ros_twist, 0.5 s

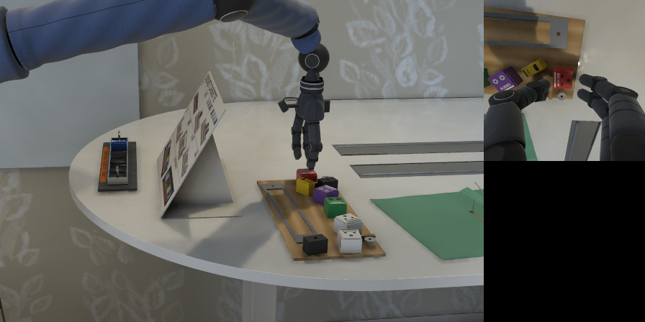R 954 -138 1134, 1 4 -100, 25 97 4, 51, tips 0 -37 176, 15 36 178, -15 36 178. Base. Camera 26 -1664 1728, 41 85 -32, 90 -43 2

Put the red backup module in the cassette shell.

twist: {linear: {x: 0.002, y: -0.001, z: -0.072}, angular: {x: 0.00, y: 0.00, z: 0.00}}
gripper: {position: 0.051}
thumb: {thumb_x: 0.000, thumb_y: 0.000, thumb_z: 0.000}
index: {index_x: 0.000, index_y: 0.000, index_z: 0.000}
middle: {middle_x: 0.000, middle_y: 0.000, middle_z: 0.000}
cmd_vel: {linear: {x: 0.000, y: 0.000}, angular: {z: 0.000}}
